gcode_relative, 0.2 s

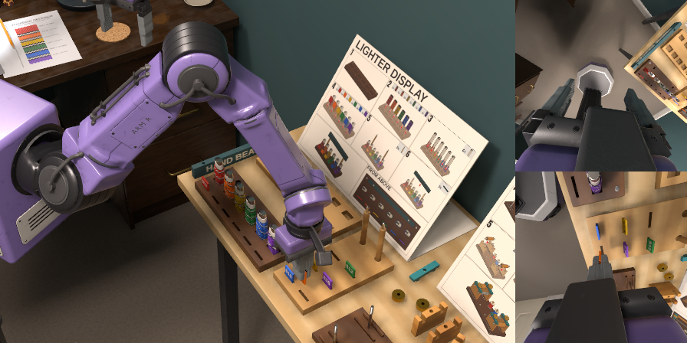R 312 -530 88, 1 0 -100, 90 -44 1, 3. L 491 17 324, 0 0 -100, 4 -100 0, 94. Base. Camera -503 -968 1225, 60 40 -69, 55 -84 0

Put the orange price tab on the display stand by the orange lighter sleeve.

T1 G91 G1 X7.8 Y42.0 Z2.9 A0.0 B0.0 C0.0 S0.0
